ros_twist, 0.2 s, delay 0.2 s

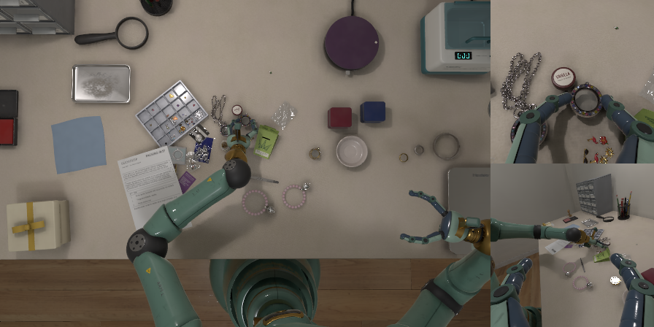R 330 -212 263, 28 95 -15, 93 -30 -20, 72, tips 0 -43 97, 0 40 98. L 541 103 19, 78 -5 -63, -6 -100 0, 26, tips 0 32 96, 0 -5 96. Camera 399 98 924, 4 -1 -100, 0 -100 1

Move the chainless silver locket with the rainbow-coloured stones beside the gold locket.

right_twist: {linear: {x: 0.110, y: 0.048, z: -0.121}, angular: {x: -0.32, y: 0.50, z: -0.42}}
right_gripper: {position: 0.046}
right_thumb: {thumb_x: 0.000, thumb_y: 0.015, thumb_z: 0.003}
right_index: {index_x: 0.000, index_y: -0.028, index_z: 0.003}
left_twist: {linear: {x: -0.137, y: -0.080, z: 0.127}, angular: {x: 0.00, y: 0.00, z: -0.22}}
left_gripper: {position: 0.011}
left_thumb: {thumb_x: 0.000, thumb_y: 0.000, thumb_z: 0.000}
left_index: {index_x: 0.000, index_y: 0.000, index_z: 0.000}
